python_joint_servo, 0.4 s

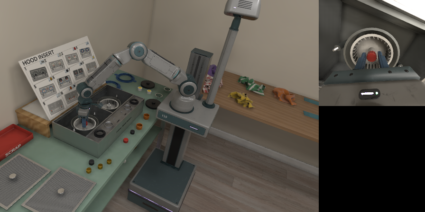R joints 61 55 24 80 -26 50 -144, 481 -437 906, 0 0 -100, 91 42 0, 35. Torso joints 590. Base. Camera 1362 277 1834, -79 -26 -56, -41 90 16
arm.servo_j([1.063, 0.966, 0.424, 1.399, -0.452, 0.876, -2.511])
arm.gripper.move(0.035)
torso.move(0.590)
base.move(0.000, 0.000, 0.000)

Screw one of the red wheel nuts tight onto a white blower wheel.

arm.servo_j([1.059, 0.966, 0.420, 1.396, -0.448, 0.877, -2.499])
arm.gripper.move(0.000)
